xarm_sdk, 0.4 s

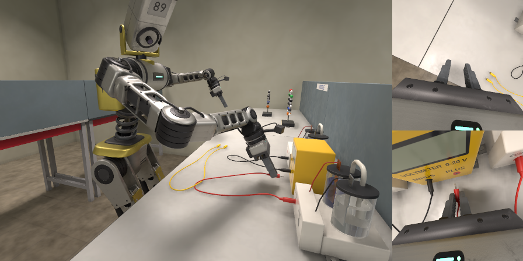R 558 -144 46, 49 -8 -87, -16 -99 0, 11. L 359 452 201, 50 5 -86, 10 -100 0, 32. Base. Camera 426 -839 350, -18 95 -23, 98 19 0
right.set_servo_cartesian([558.4, -144.0, 46.2, 180.0, -29.7, -9.4])
right.set_gripper_position(85)
left.set_servo_cartesian([358.8, 452.2, 200.7, 179.8, -30.3, 5.6])
left.set_gripper_position(245)
base.move(0.0, 0.0, 0.0)

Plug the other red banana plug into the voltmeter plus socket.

right.set_servo_cartesian([561.7, -145.6, 45.8, 180.0, -29.7, -9.3])
right.set_gripper_position(0)
left.set_servo_cartesian([358.8, 452.3, 200.6, 179.8, -30.3, 5.6])
base.move(0.2, 0.0, 0.0)
